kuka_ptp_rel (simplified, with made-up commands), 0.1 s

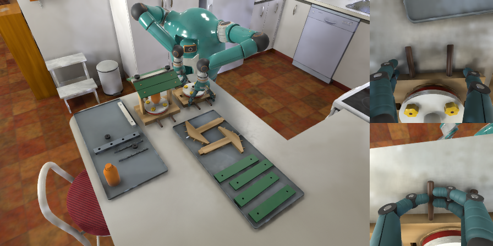R joints 127 23 -109 109 -72 50 131, 325 58 4, 1 1 -100, -85 53 0, 4, tips 0 -12 129, 12 10 130, -12 9 130. L joints 100 78 -96 116 -84 70 17, 419 265 21, 0 0 -100, 78 -63 0, 126, tips 0 75 146, 12 -74 147, -12 -74 147. Torso joints 471. Base. Camera 1402 715 874, -63 -36 -69, -49 87 0

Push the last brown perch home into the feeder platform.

R: PTP_REL {A1 -0.12, A2 -0.24, A3 0.13, A4 -0.56, A5 0.21, A6 0.21, A7 -0.32}
R: GRIP(0.0)
